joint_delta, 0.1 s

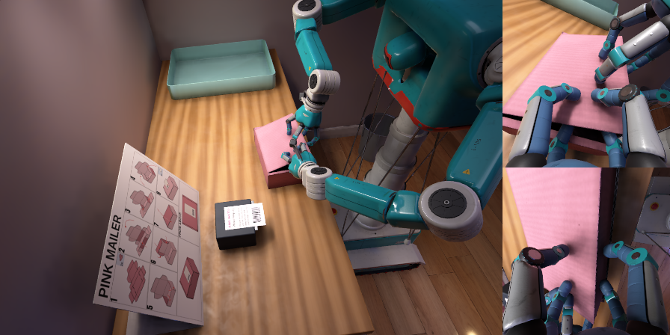R joints 80 13 -86 90 62 -79 -43, 415 40 118, 27 1 -96, -74 64 -20, 58, tips 0 -37 123, 37 0 123, 0 35 123, -37 0 123. L joints 44 52 -69 92 -42 30 -114, 444 105 104, 12 -90 -43, -38 -44 81, 18, tips 0 17 119, 19 0 120, 0 -14 122, -14 0 120. Torso joints 488. Base. Camera 605 751 795, -2 -66 -75, -99 9 -6

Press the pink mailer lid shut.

R496497515469545499459497t500500500i500500500m500498500r502500501 L491513507507502507494503t500502500i501500500m500499499r499500500 B500500500
